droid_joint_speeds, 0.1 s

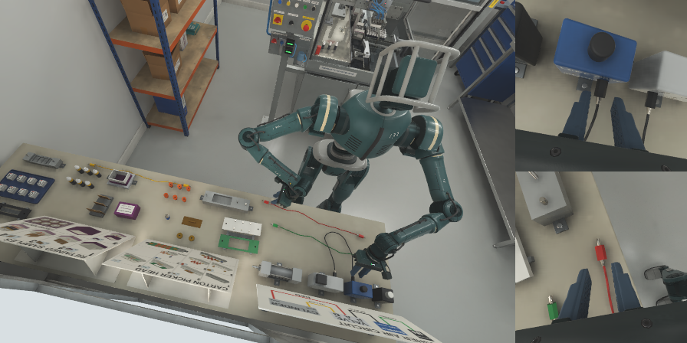R joints 60 63 -84 126 60 -105 -18, 322 -325 74, -6 -41 -91, -99 16 0, 27. L joints 70 23 -84 82 54 -67 -116, 585 65 79, 42 -12 -90, -1 -99 12, 27. Torso joints 496. Base. Camera 813 -429 1099, -52 0 -85, -18 98 10

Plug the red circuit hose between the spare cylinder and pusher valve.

[0.00, 0.00, 0.00, 0.00, 0.00, 0.00, 0.00, 0.76, 0.03, 0.24, 0.35, 0.35, 0.83, -0.53, 0.30, 0.76, 0.000, 0.000, 0.000, 0.00]
